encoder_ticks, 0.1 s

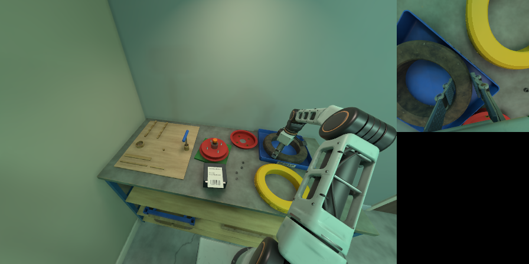R joints 33 58 22 67 -22 57 121, 627 -230 952, 3 -1 -100, -76 65 -3, 45. Torso joints 448. Base. Camera 4 151 1593, 74 14 -66, 19 -98 0
2422,2708,2297,2811,1799,2695,3425,45,448,0,0,2048

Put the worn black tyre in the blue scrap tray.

2424,2702,2303,2830,1777,2672,3445,55,449,0,0,2048
